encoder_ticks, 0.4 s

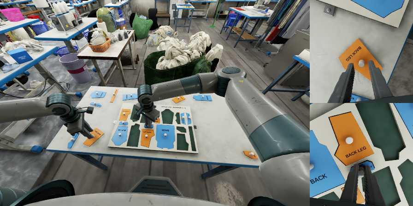R joints 83 7 -101 107 -101 81 -45, 466 68 37, 0 -1 -100, 56 83 -1, 12. L joints 87 79 -109 136 73 -75 -4, 380 393 49, 0 0 -100, -90 -44 0, 32. Torso joints 704. Base. Head 4 49. Camera 133 8 627, 66 4 -75, 7 -100 0
2990,2132,895,3264,903,2966,1535,12,3039,2945,809,3594,2882,1193,1999,32,704,0,0,2048,2091,2602

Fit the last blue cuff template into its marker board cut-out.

2984,2135,893,3263,896,2960,1539,0,3009,2934,797,3580,2850,1220,2007,32,704,0,0,2048,2090,2602
